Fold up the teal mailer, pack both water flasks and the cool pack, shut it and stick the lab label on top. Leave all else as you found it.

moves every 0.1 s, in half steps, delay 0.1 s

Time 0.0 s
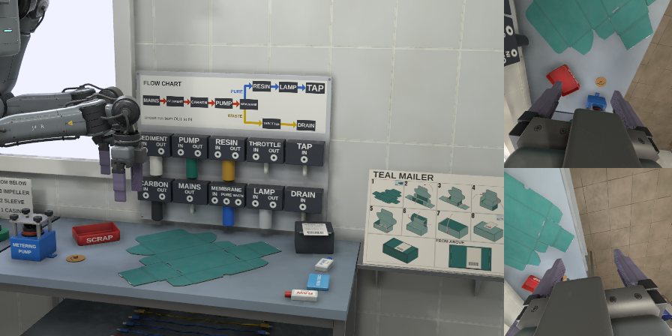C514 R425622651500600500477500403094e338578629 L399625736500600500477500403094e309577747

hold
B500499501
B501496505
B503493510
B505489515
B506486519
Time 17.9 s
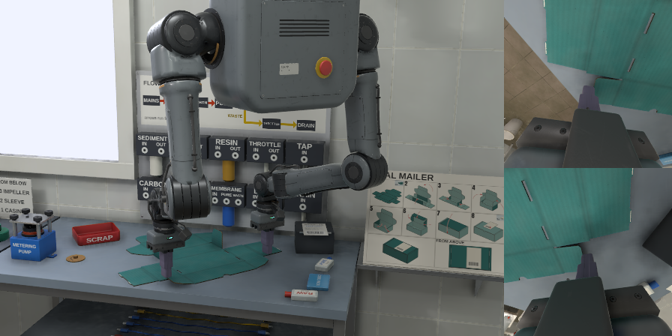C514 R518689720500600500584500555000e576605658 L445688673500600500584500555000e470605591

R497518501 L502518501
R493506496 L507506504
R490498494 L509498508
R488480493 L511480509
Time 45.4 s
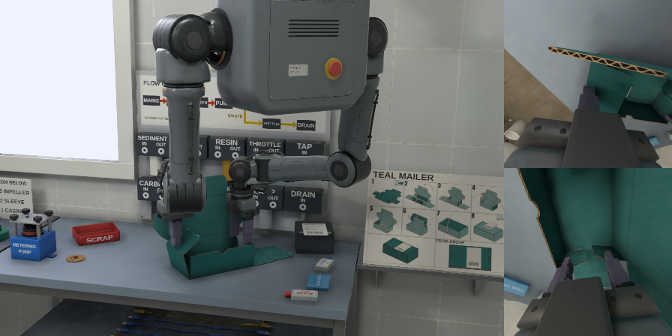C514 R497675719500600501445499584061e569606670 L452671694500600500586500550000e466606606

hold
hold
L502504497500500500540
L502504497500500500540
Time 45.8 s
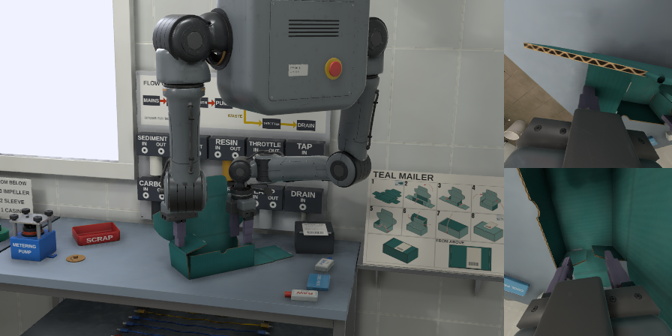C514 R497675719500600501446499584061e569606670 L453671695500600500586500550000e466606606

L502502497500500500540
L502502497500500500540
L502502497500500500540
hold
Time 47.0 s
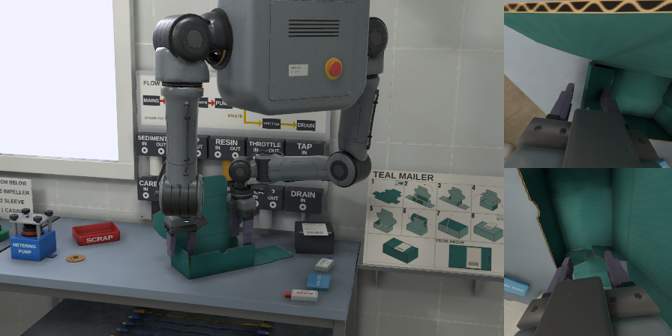C514 R497675719500600501446499584061e569606670 L452681698486596525586500550052e463606597

L475548524548500528500
L481528514530500519500
L489510502
hold
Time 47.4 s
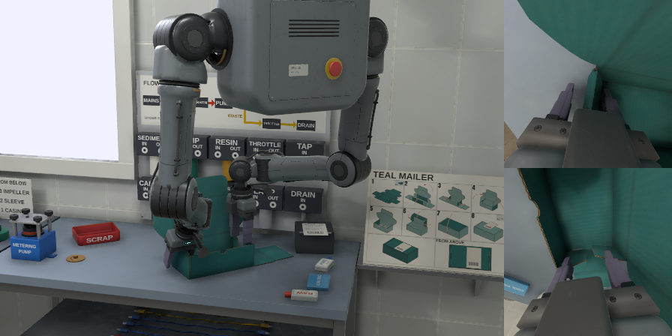C514 R497675719500600501446499584061e569606670 L449687702474585546587500550052e460606594

hold
L494502498500498500460
L494502498500500500460
L494502498501500503460
hold
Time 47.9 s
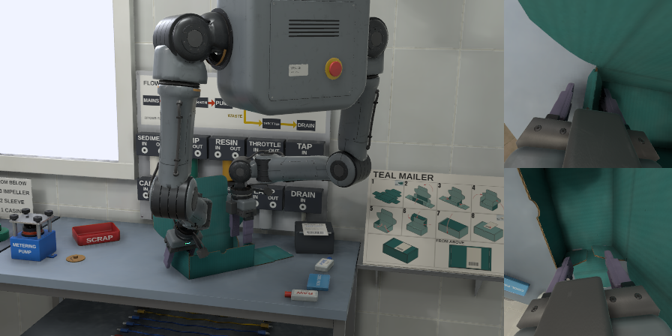C514 R497675719500600501446499584061e569606669 L450687702474585546587499550040e460606594

L490502496499498502471
hold
hold
L489500495501498503494
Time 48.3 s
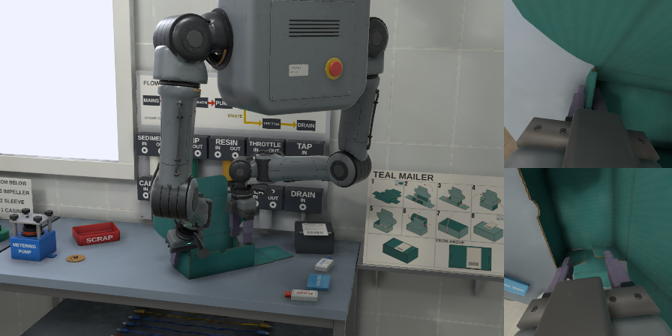C514 R497675719500600500446499584061e569606669 L450688702474585546587499550016e461606594

L489500495501498503494
hold
hold
hold
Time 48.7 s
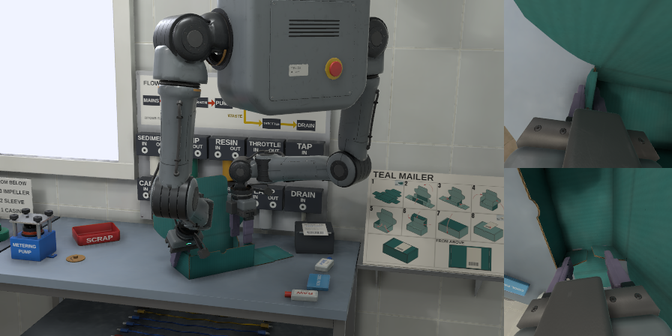C514 R497675719500600500446499584061e569606669 L450688702474585546586500550014e461606595

hold
hold
L492504495
L492508495500500500500
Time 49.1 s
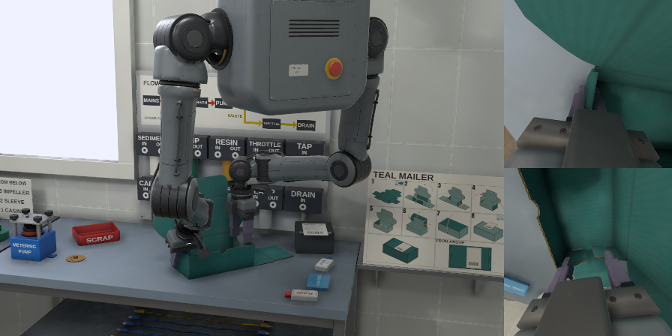C514 R497675719500600501446499584061e569606669 L450688702474585546586500550014e461606595

L492516495
L492524495
L492532495
L492540495
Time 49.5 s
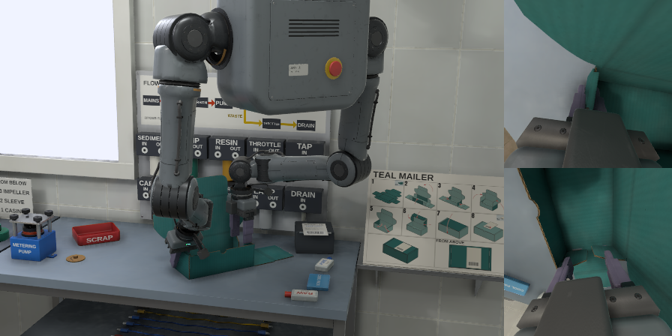C514 R497675719500600501446499584061e569606670 L450689702474585545586499550014e461606595

L492538495
L492534495
hold
hold
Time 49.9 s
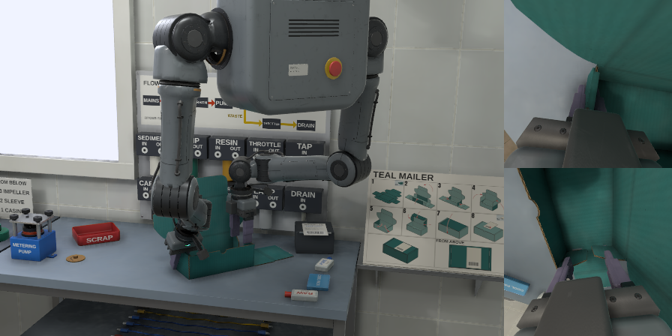C514 R497675719500600501446499584060e569606670 L450689702475586545587499550014e461606596

L490528496
L490520496504500505506
L490516496
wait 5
R511492502498506499500
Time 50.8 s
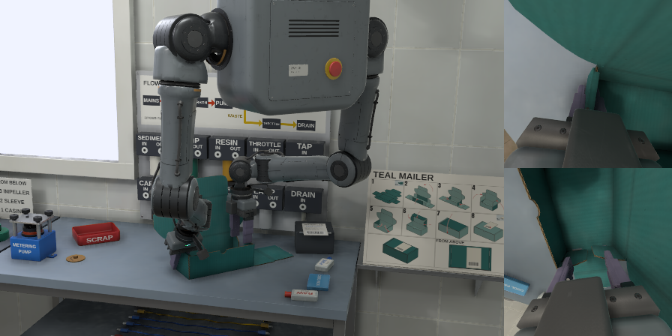C514 R497675719500600501446499584060e569606670 L450689702475586544587500550014e461606596

R512470510498512499500
R506470513
R501488506500504500500
R500498500500502500500
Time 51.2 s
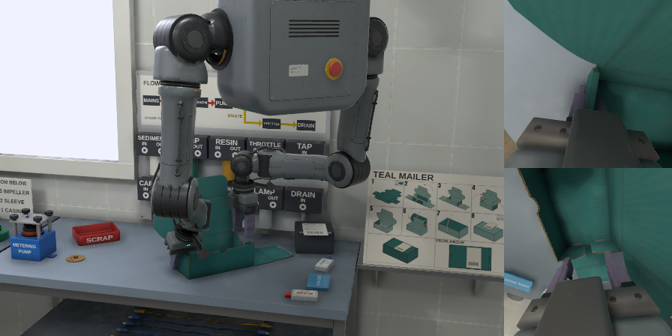C514 R499670721500600500450500587062e567606667 L450689702475586544587500550014e461606596

hold
hold
hold
R524502510500526500460
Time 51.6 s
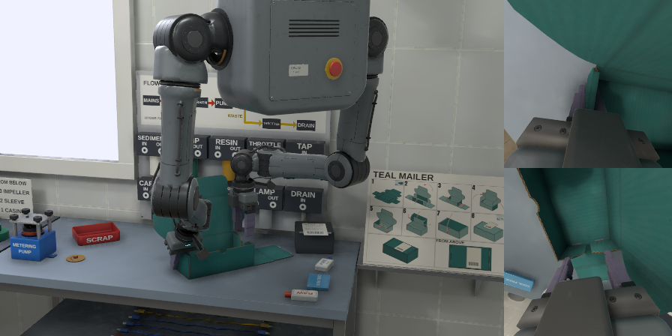C514 R499670721500600500451500587062e567606667 L450689702475586544587500550014e461606596

R548504521500554500460
R559504523500564500460
R555504521500562500500
R554504523500562500500
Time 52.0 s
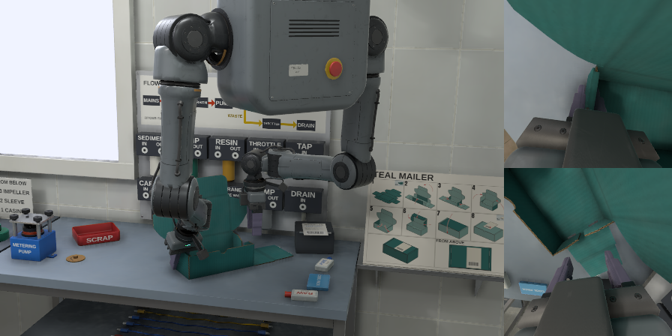C514 R510671726500600500493500600052e572606662 L450689702475586544587500550014e461606596

R552508526500562500460
R550514529500564500462
R546518532501564498500
R545524533501562498500
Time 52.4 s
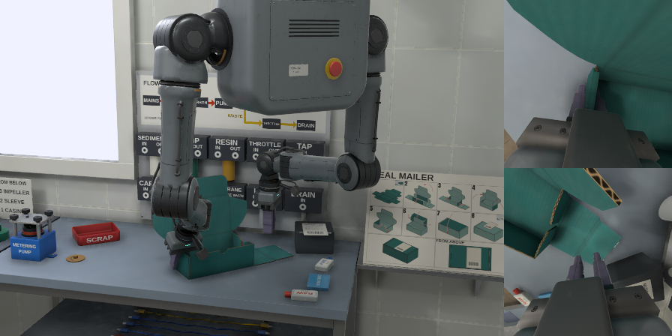C514 R522673732500600499540501591015e574606660 L450689702475586544587500550014e461606596

R544528535500562500500
R541532536502562501500
R540536535501560498500
R536554525501548498500
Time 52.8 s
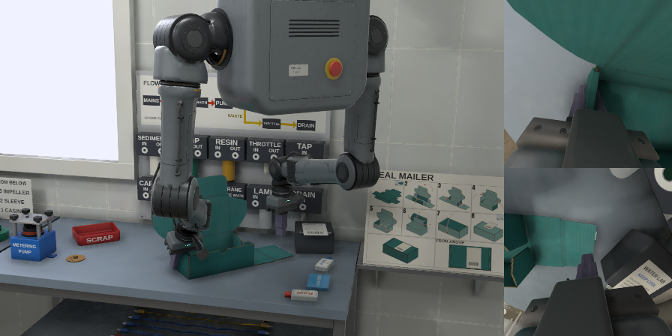C514 R531680740500600500578500563000e573606662 L450689702475586544587500550014e461606596

R526566514500534500500
R514552504500518500500
R504526500
R501514498
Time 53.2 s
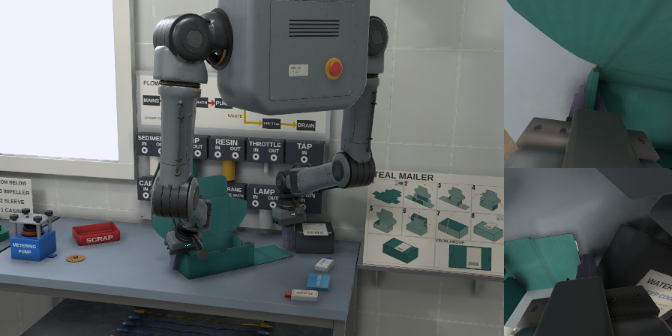C514 R535691742500600500587500549000e571606665 L450689702475586544587500550014e461606596

R498512496
R491508492
R487500487
R487484487
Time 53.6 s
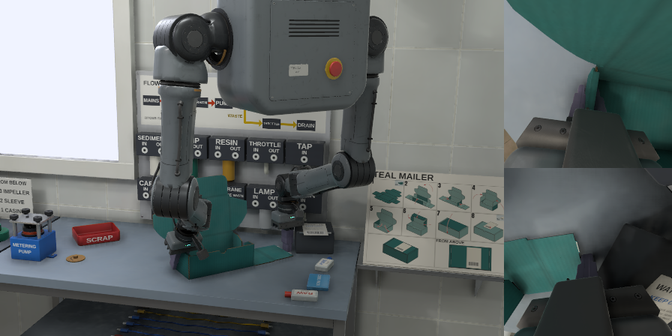C514 R534692741500600500587500550000e571606665 L450689702475586544587500550014e461606596

R491470492
R488464490
R484464488499500502500
R478466486
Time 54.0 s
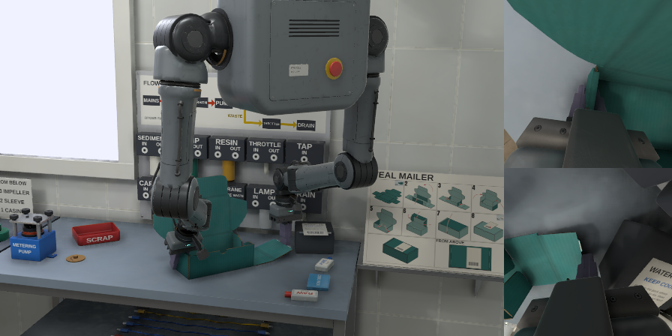C514 R532685740501600500587499549000e572606662 L450689702475586544587500550014e461606596

R475468484
R471472482
R470476481
R466480479
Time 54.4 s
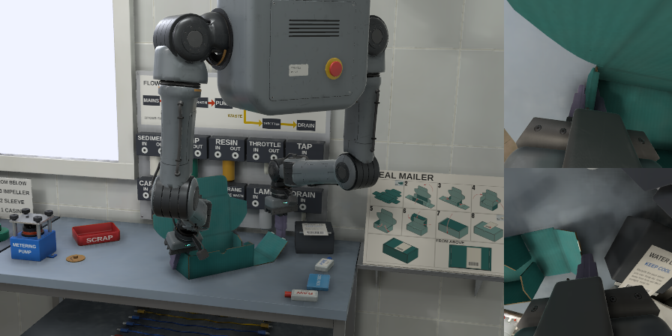C514 R527678737501600500587499549000e573606661 L449689702475586544587500550014e461606596

R464486478
R463498477
R464508478
R468518480
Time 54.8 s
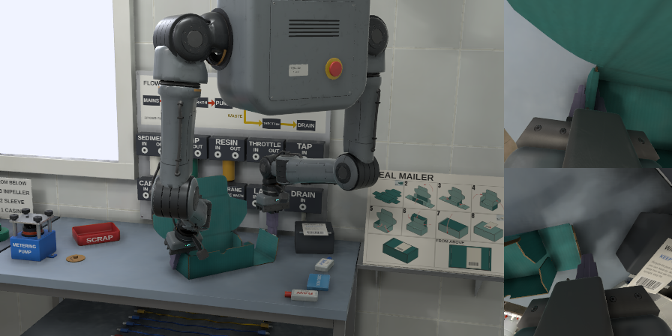C514 R520677733500600500587500549000e572606661 L449689702475586544587500550014e461606596

R474526481
R489534484
R505542484
R520546487
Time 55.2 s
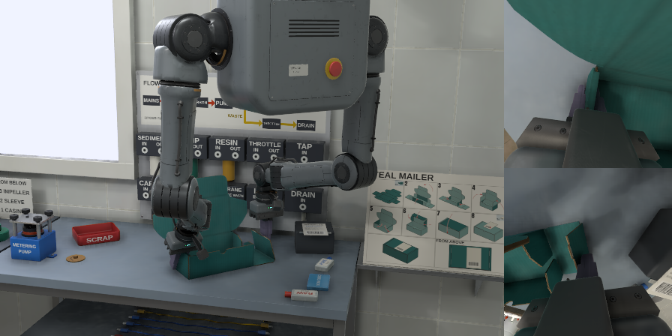C514 R517683730500600500587500549000e571606661 L449689702475586544587500550014e461606596

R528546489
R521534492
R506520494
R497512498
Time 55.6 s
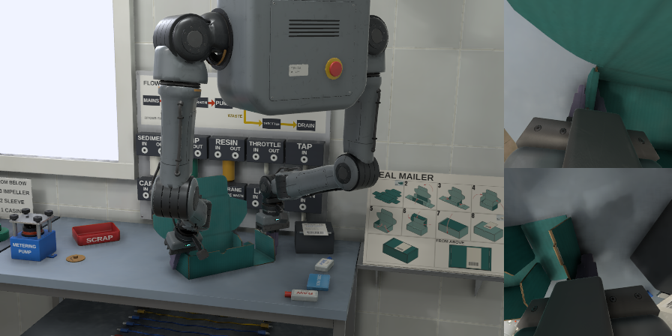C514 R522691728500600500587500549000e572606659 L449689702475586544587500550014e461606596

R497514498
R492510495
R485500493
R484486492
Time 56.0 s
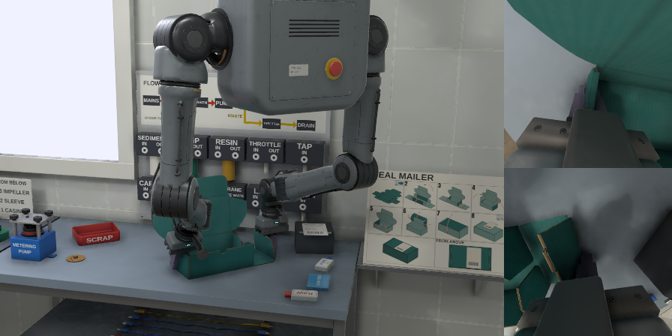C514 R521692728500600500587500549000e571606660 L449689702475586544587500550014e461606596

R483470489
R481462488
R480462487 L499516497
R476466485
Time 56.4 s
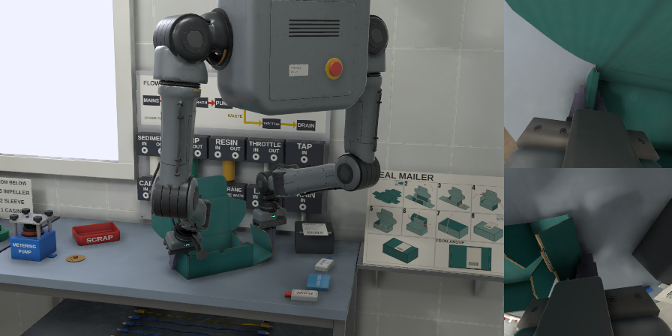C514 R519685727501600500587499550000e573606659 L449689702474586544586500550014e461606596

R475468484
R471472482
R468476480
R466480479
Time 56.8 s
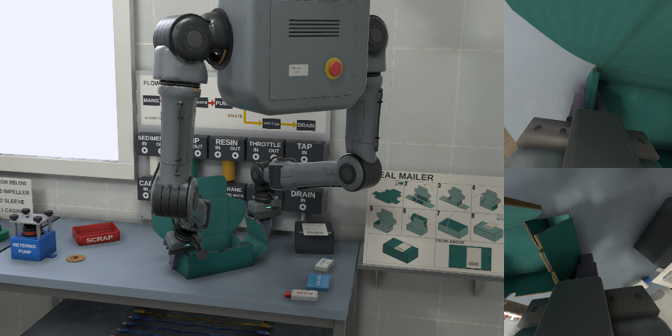C514 R514677724501600500587499550000e574606659 L449689702474586544586500550014e461606596

R463482479
R470480488
R477476499
R479472511
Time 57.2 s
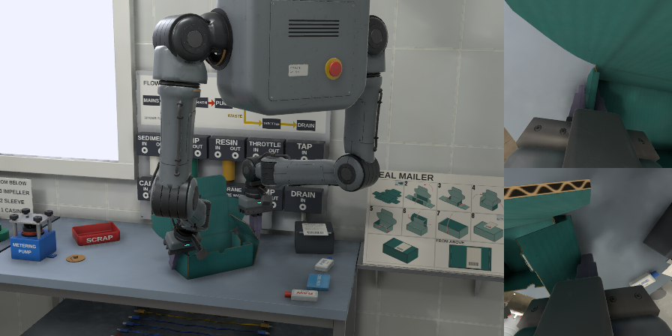C514 R507673722500600500587500550000e572606660 L449689702475586544586500550014e461606596

R481474514
R480488506
R477502492
R475510484
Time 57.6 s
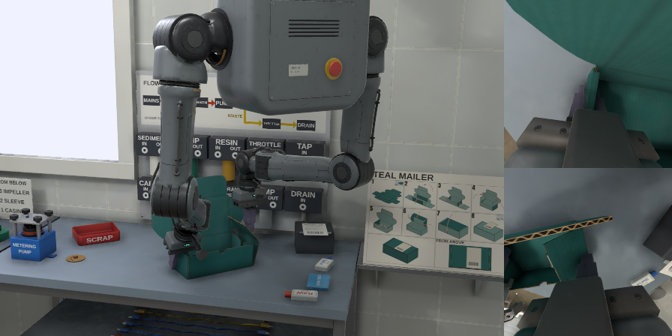C514 R502670723500600500587500550000e569606663 L449689702474586544586500550014e461606596

R477510483
R488508490
hold
L499516497
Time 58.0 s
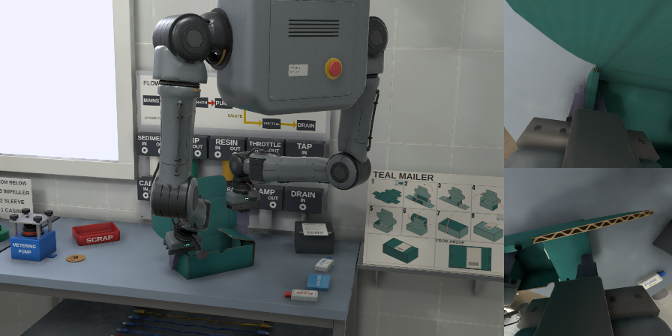C514 R499671721500600500587500549000e568606664 L449689702474586544586500550014e461606596

hold
R503502499500500500540
R503502499500500500540
R503502499500500500540
R501502498500500500540
R501502498500500500535
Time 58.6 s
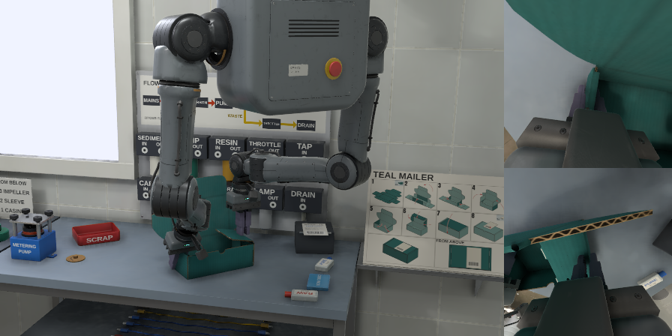C514 R499671721500600500587500549024e568606664 L449689702474586544586500550014e461606596

hold
hold
hold
R501504498502500501500
